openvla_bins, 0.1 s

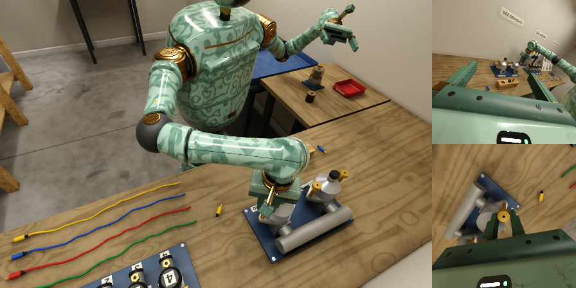R 135 165 606, -1 67 74, -98 -16 13, 25. L 474 -380 868, -11 77 -62, -98 -20 -7, 110. Base. Camera 701, 3 -68 -74

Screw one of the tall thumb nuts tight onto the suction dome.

128 128 128 127 159 161 52 128 128 128 128 128 128 255 128 128 128
